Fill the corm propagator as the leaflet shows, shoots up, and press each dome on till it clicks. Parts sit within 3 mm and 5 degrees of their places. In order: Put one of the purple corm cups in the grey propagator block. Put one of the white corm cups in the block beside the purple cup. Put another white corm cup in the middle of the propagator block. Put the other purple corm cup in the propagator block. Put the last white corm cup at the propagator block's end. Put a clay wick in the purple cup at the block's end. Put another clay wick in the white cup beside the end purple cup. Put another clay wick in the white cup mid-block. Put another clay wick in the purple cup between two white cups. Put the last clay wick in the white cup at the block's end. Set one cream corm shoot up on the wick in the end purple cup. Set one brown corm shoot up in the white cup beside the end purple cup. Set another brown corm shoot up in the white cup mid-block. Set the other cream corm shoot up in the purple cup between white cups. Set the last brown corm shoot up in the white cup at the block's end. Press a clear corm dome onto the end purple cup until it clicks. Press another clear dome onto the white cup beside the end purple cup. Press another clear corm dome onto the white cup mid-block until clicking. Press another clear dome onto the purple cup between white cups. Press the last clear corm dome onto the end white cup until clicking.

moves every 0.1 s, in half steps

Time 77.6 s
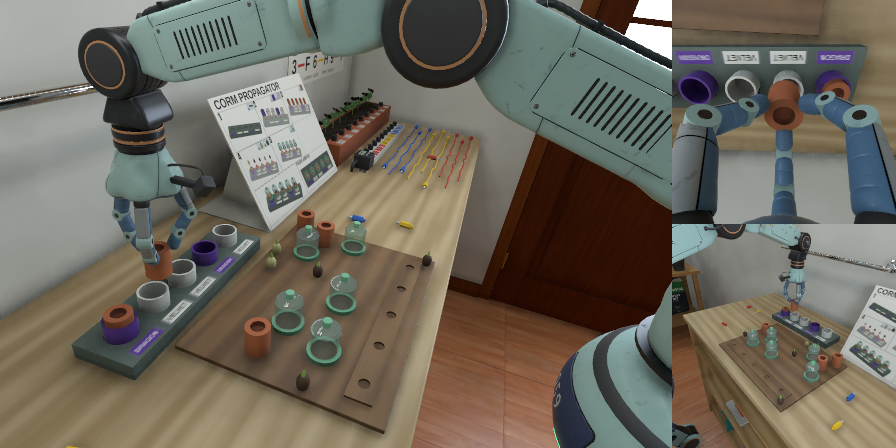C530 R444589374501600500425500434031t500476646i521512646m480512647e526509352

R484516498
hold
hold
hold
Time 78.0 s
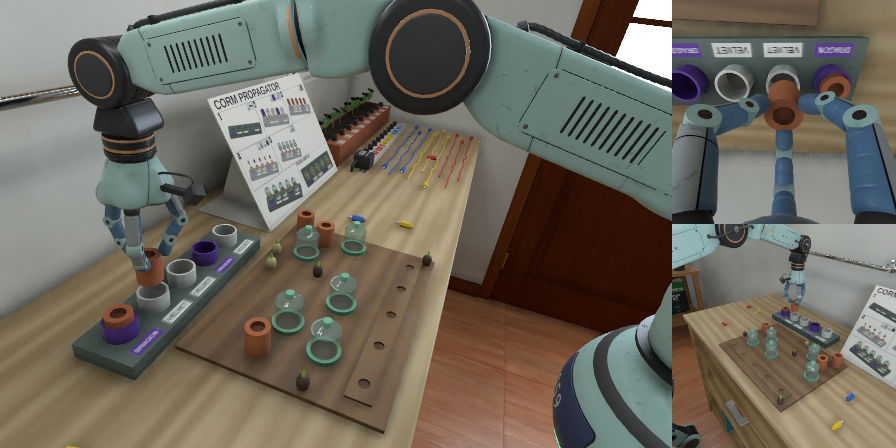C530 R442591374500600500425500434031t500476646i521512646m480512647e524512351

R498514502
R497526504i489494495m511492495
R498532502
R498528500
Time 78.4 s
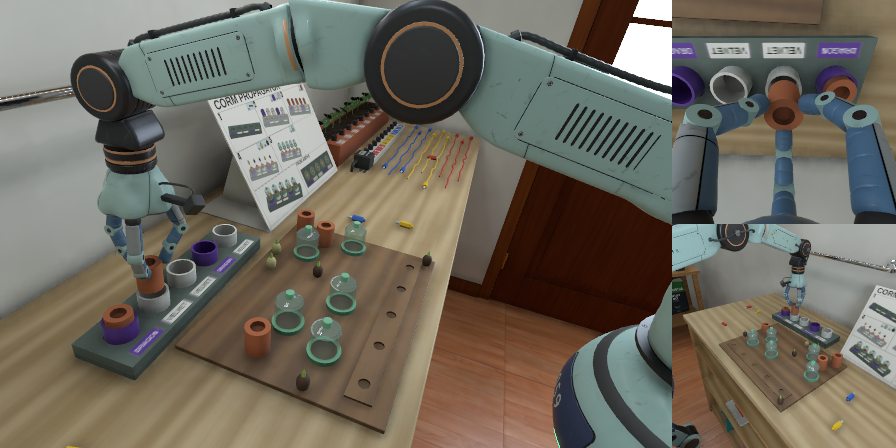C530 R442596374500600500425500434031t500476646i520512646m480511647e524515352

R500526500
R500526500
R500528500
R500526500
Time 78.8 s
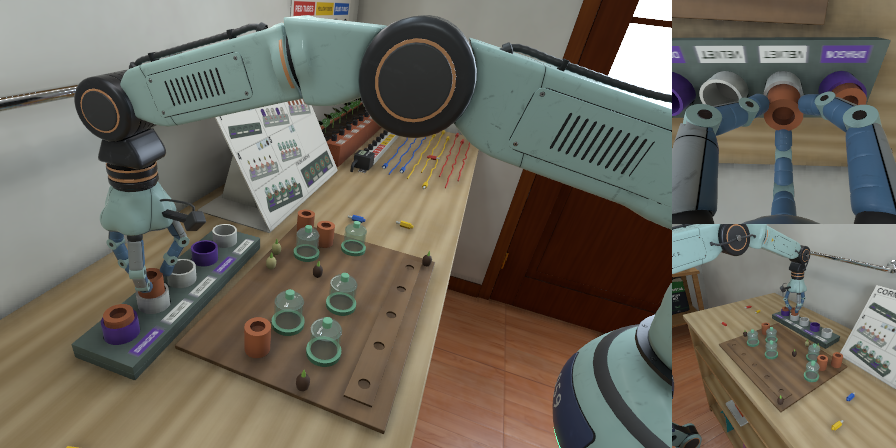C530 R442602374500600500425500434031t500476647i520512646m480511647e523518352

R502522500
R500516500
R500508500
hold
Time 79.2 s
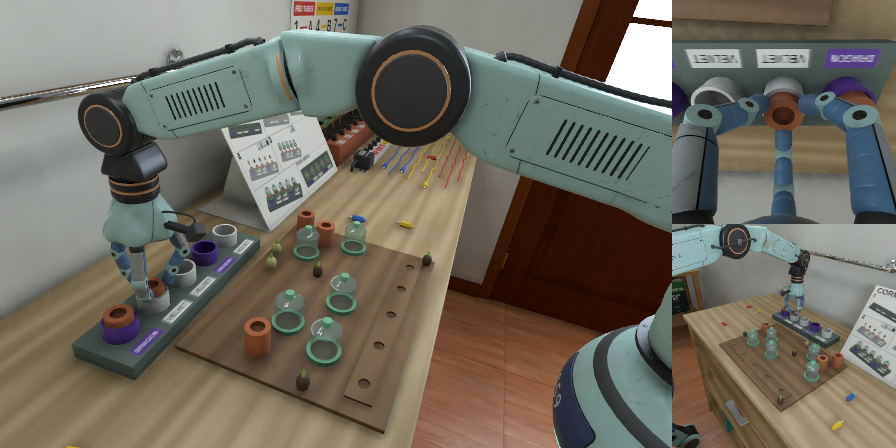C530 R442605374500600500425500434031t500476647i520512646m480511647e523520352

hold
Rt500507497i492496497m509495496
Rt500502499i497498499m503498499
Rt500499500i501500500m499500500
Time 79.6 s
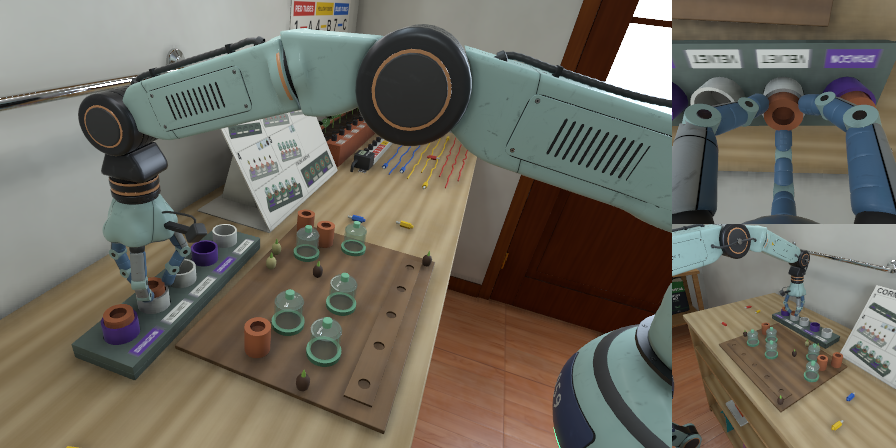C530 R442605374500600500425500434032t500475647i521512646m479512647e523520352

Rt500497500i503502500m497501500
Rt500495500i504503500m496502500
Rt500493500i507504500m493505499
Rt500495500i505502500m495504500
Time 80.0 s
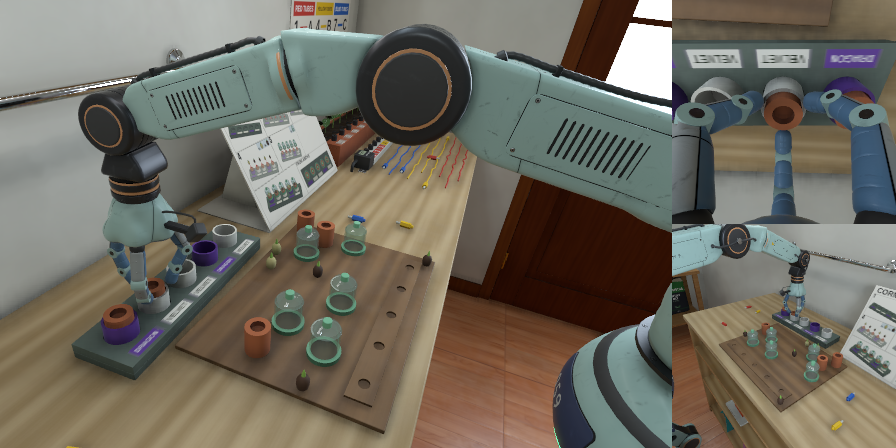C530 R442605374500600500425500434045t500469647i526515646m474515647e523520352

Rt500498500i503501500
R500498500
R500484500
R504470499
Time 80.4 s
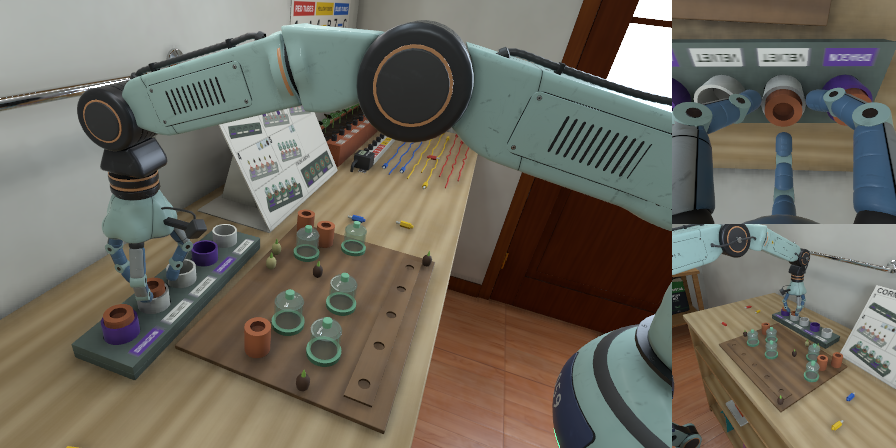C530 R442603374500600500425500434048t500468647i528516646m472516647e523519352

R519462493
R541460486500504500500
R564466477500516500500
R583478470500526498500
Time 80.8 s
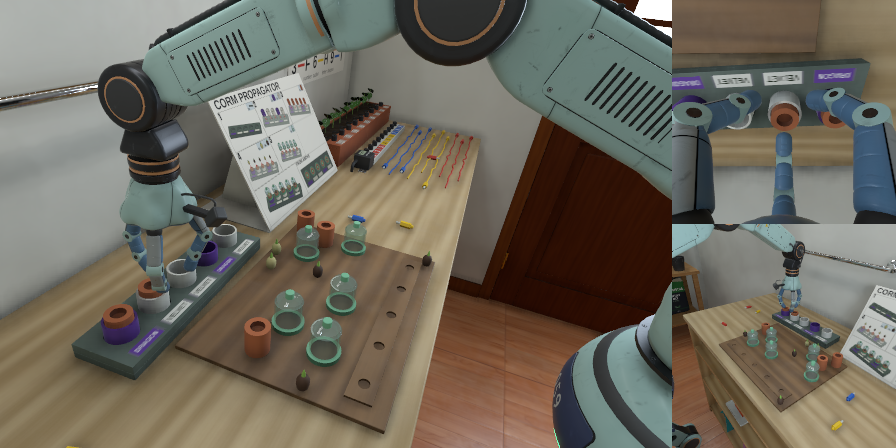C530 R452596371499600500420500440048t500468647i528516646m472516647e528501350

R594488466500530498500
R596494464498532498500
R592500465498532498500
R590504467500532498500
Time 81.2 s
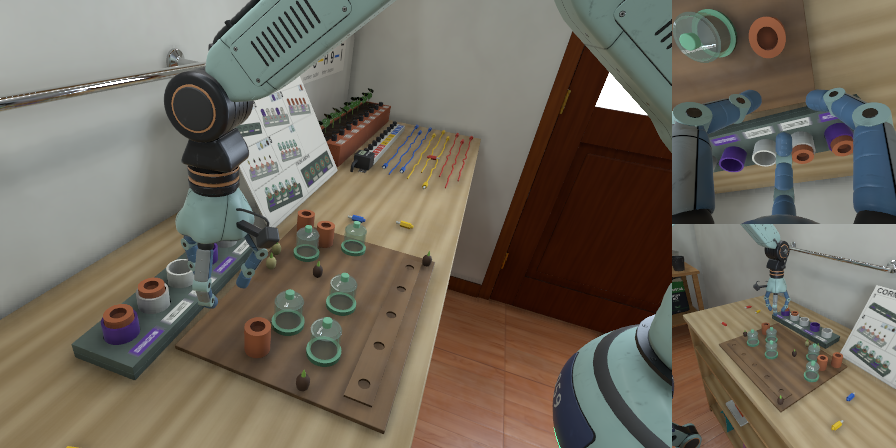C530 R472595363499600500408500461048t500468647i528516646m472516647e539482347

R577506471500530498500
R562508477498526500500
R539514486498514498500
R521516495
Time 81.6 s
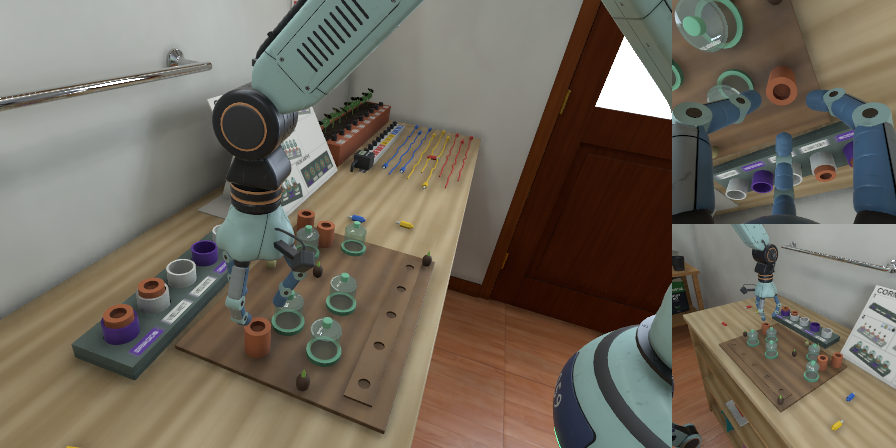C530 R484597359500600500403500475048t500468647i528516646m472516647e545474345

R509512497
R502506498500500500500
R500502500
hold
hold
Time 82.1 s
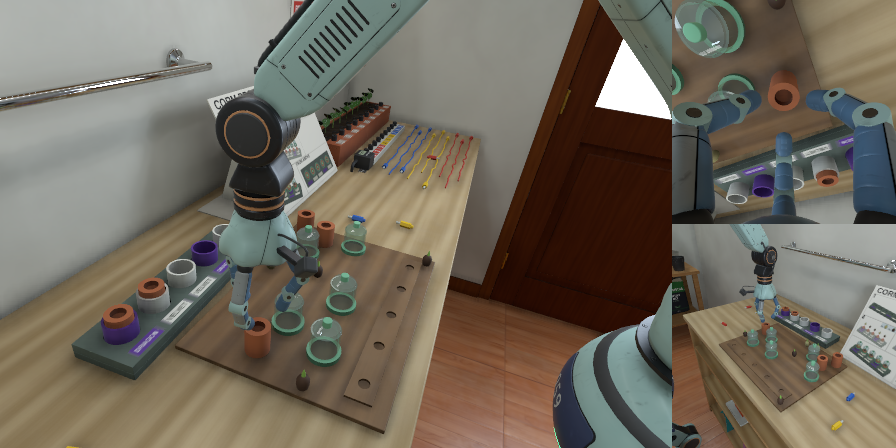C530 R485598359500600500403500475048t500468647i528516646m472516647e544475345

hold
R500514500
R500528500
R500534500
